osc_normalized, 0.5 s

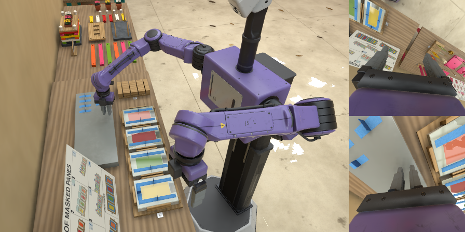R 501 -464 41, 0 1 -100, -83 56 0, 18. L 521 334 423, 0 0 -100, 0 100 0, 94. Base. Camera 765 673 1054, -38 -63 -68, -87 49 2

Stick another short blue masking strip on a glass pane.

[-0.037, -0.610, -0.009, -0.005, -0.002, 0.380, 0.61, 0.000, 0.000, 0.000, 0.000, 0.000, 0.000, -1.00, 0.000, 0.000, 0.000]
